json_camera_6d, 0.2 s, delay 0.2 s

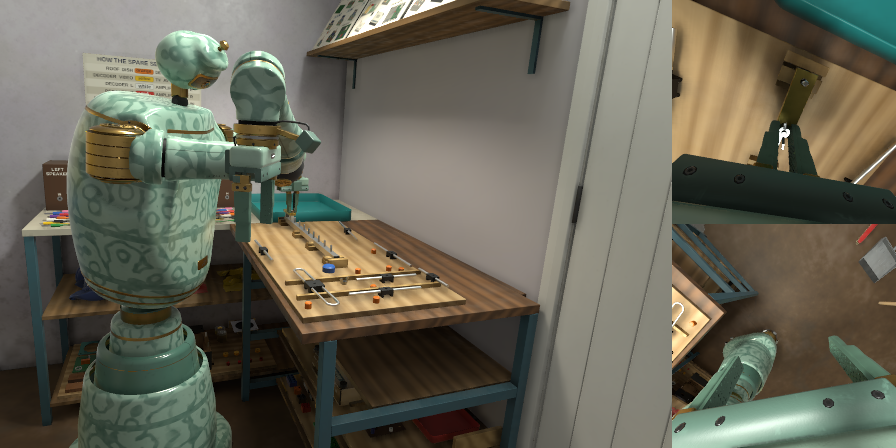R -124 0 710, -6 97 23, -13 22 -97, 110. L -167 -55 1739, -6 97 23, 87 -7 49, 13. Base. Camera 440, 6 -97 -23
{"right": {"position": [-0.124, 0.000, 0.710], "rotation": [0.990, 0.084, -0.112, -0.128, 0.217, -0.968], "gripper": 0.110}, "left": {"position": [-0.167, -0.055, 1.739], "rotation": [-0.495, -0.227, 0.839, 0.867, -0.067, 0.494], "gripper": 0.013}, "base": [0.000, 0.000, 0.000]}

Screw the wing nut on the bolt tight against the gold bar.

{"right": {"position": [-0.124, 0.000, 0.710], "rotation": [0.990, 0.085, -0.112, -0.128, 0.218, -0.968], "gripper": 0.110}, "left": {"position": [-0.167, -0.056, 1.739], "rotation": [0.269, -0.205, 0.941, 0.961, 0.112, -0.251], "gripper": 0.000}, "base": [0.000, 0.000, 0.000]}
